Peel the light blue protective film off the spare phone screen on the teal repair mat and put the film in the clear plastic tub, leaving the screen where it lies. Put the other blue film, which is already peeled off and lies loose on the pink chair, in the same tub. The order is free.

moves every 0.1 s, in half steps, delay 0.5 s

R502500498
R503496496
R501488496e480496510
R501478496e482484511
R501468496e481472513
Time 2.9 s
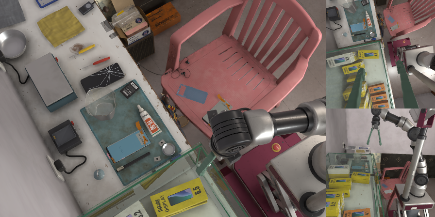C570 R524779314500600500586500552096e603744326

R503460496e481468513
R503450496e478466510
R503450496e476468510
R501456496e477468512
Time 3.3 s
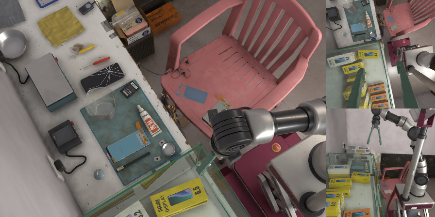C570 R524777314500600500586500552096e603743326

R501462496e479468512
R500462498e479468512
R503458496e479468512
R503462496e481468513
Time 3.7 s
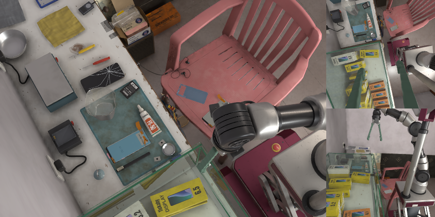C570 R524767314500600500586500552096e602735326

R501460496e479468512
R501458496e479466512
R501458496e479466512
R503458496e479466512
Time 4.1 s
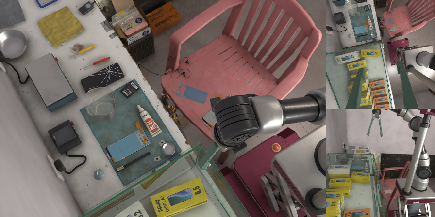C570 R524758314500600500586500552096e602726326

R503460496e479466512
R503462496e481466513
R501460496e479466512
R501458496e479466512
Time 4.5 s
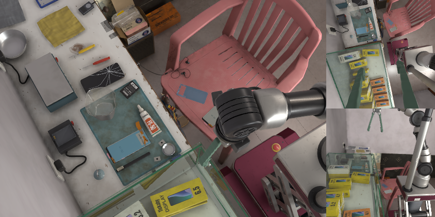C570 R524749314500600500586500552096e602717326

R501458496e479466512
R503460496e481466513
R503464494e483464513
R503474494e485466513
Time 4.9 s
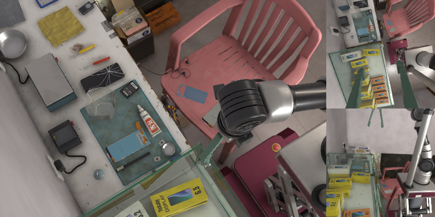C570 R524740314500600500586500552096e602708326

R501486496e483482513
Re479500514
hold
hold
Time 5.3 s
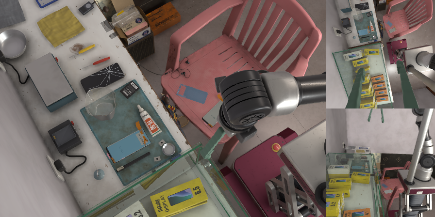C570 R524731314500600500586500552096e602699326

hold
hold
R491516506
R478536518500500500497
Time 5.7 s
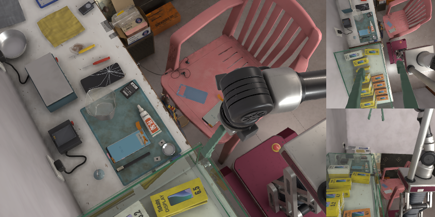C570 R524729314500600500586500552096e603692326

R464554530
R456564536500502500490
R451572541
R447576543502500502491
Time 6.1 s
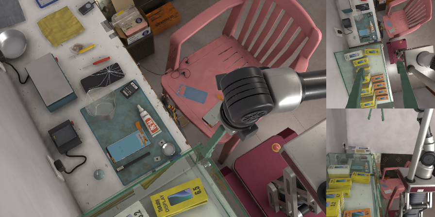C570 R524729314500600500585500552096e603693326

R447580545
R448578545500500502492
R448578545
R447580545502500500491
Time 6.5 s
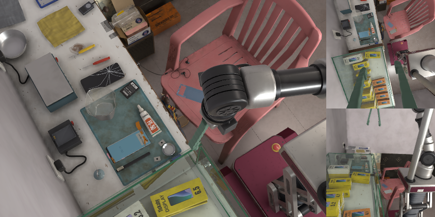C570 R515741322501600500586499551084e600694329

R447578543502500500500
R447580543500502502491
R448580545
R451580543502500502492
